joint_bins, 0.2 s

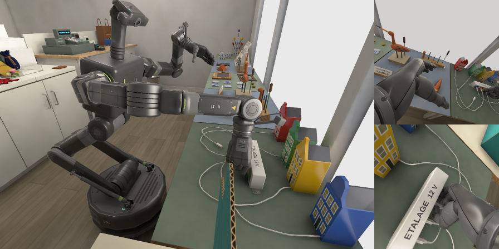R joints 112 27 -109 53 94 -87 115, 677 -269 15, 1 42 -91, -2 -91 -42, 0, tips 17 37 105, 19 57 107, 6 45 63, -10 43 56, -22 42 51. L joints 65 66 -2 135 78 -88 101, 452 241 283, 36 -72 -59, -88 -48 5, 96, tips 15 12 123, 21 -106 124, 4 -106 125, -13 -107 122, -28 -104 102. Torso joints 134. Base. Camera 604 -802 456, -20 86 -48, 97 23 1

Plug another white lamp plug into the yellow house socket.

125 118 130 109 128 126 120 0 128 128 128 128 128 128 128 128 128 128 128 128 128 128 128 128 128 127 127 127 128 127 255 128 128 128 128 128 128 128 128 128 128 128 128 128 128 128 128 128 128 128
